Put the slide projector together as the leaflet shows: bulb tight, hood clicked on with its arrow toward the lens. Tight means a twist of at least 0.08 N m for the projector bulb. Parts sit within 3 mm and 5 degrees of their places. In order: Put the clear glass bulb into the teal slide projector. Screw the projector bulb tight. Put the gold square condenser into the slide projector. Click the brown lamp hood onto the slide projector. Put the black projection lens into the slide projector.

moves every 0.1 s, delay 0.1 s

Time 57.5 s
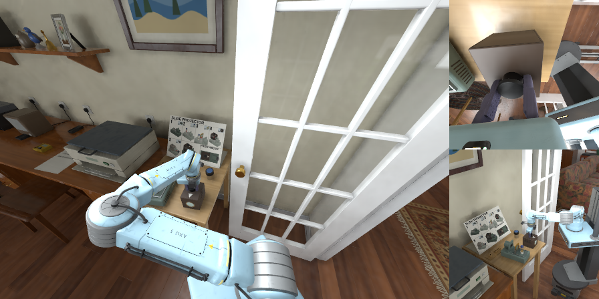C539 R465657368500600500600500497037e436585295 E475539

R491466501500486500500
R485458502500478500500
R479457503500469500500
R474459504500461500500
R472465504500456500500e505487495
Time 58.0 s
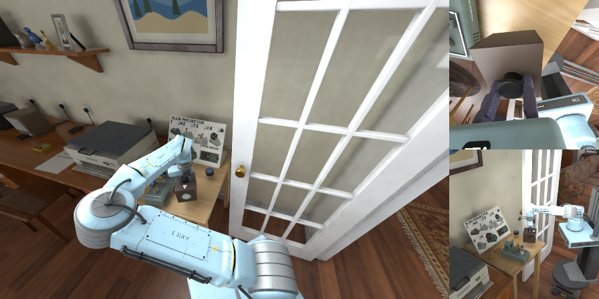C539 R455636370500600500590500544037e440573290 E475539

R470471504500454500500
R470477504500453500500
R469481505499452500500
R469484505499452500500
R469487504500453500500
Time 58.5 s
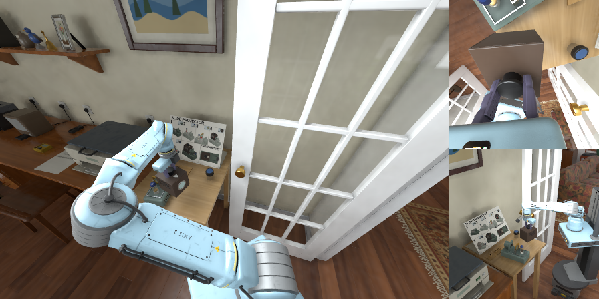C539 R441624372501600500530500595037e442570290 E475539

R469489504500452501500
R470491505500453500500
R469492505500453500500
R468493504499452500500
R469495504499452500500
